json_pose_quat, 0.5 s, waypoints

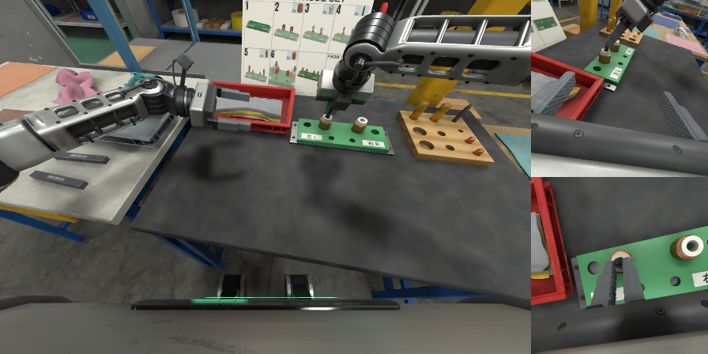R 550 -182 909, 46 -8 -88, -17 -99 -1, 11. L 504 51 938, 7 -98 -21, -100 -7 0, 110. Base. Head 0 55. Camera 112 0 1205, 57 0 -82, 0 -100 0
{"right": {"position": [0.550, -0.182, 0.909], "rotation": [0.018, 0.967, -0.084, 0.241], "gripper": 0.011}, "left": {"position": [0.504, 0.051, 0.938], "rotation": [0.427, 0.569, -0.530, 0.461], "gripper": 0.110}, "base": [0.000, 0.000, 0.000], "head": [0.001, 0.958]}

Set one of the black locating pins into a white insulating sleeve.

{"right": {"position": [0.550, -0.182, 0.897], "rotation": [0.024, 0.967, -0.085, 0.237], "gripper": 0.007}, "left": {"rotation": [0.425, 0.571, -0.532, 0.459]}}
